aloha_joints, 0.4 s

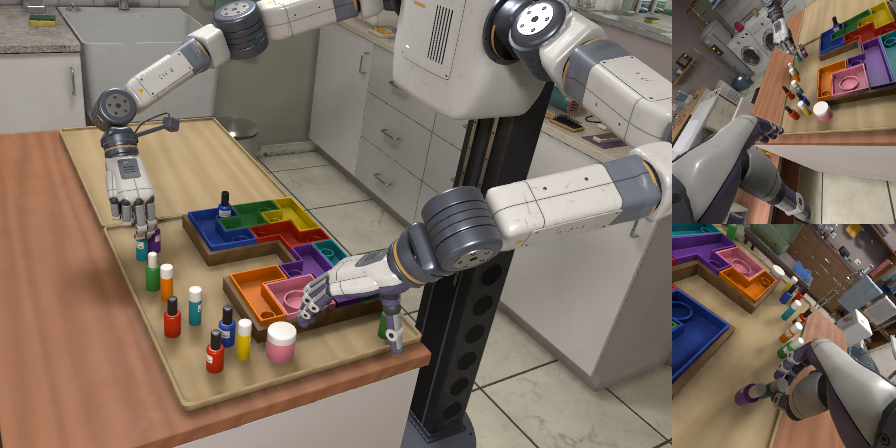R joints 68 17 -93 40 -56 60 94, 637 -99 73, 0 0 -100, -3 100 0, 13, tips 15 32 124, 24 61 125, 6 60 125, -10 40 63, -21 39 57. L joints 38 81 -51 94 113 -53 -57, 479 419 198, 0 0 -100, -57 82 0, 96, tips 15 12 123, 21 -106 124, 4 -106 125, -13 -107 122, -28 -104 102. Torso joints 871. Base. Camera 854 953 715, -45 -74 -49, -88 46 12
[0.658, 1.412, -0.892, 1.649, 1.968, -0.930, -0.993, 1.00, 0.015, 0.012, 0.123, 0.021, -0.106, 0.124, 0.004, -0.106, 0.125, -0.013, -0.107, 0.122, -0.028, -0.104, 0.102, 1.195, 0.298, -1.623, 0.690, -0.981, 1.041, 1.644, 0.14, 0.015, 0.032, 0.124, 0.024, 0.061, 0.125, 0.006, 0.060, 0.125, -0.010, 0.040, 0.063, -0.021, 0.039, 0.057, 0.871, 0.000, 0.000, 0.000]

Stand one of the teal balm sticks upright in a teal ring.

[0.657, 1.413, -0.892, 1.650, 1.969, -0.929, -0.994, 1.00, 0.015, 0.012, 0.123, 0.021, -0.106, 0.124, 0.004, -0.106, 0.125, -0.013, -0.107, 0.122, -0.028, -0.104, 0.102, 1.309, 0.402, -1.641, 0.909, -1.004, 1.051, 1.803, 0.01, 0.016, 0.044, 0.120, 0.023, 0.052, 0.123, 0.006, 0.052, 0.122, -0.010, 0.040, 0.059, -0.021, 0.039, 0.054, 0.871, 0.000, 0.000, 0.000]
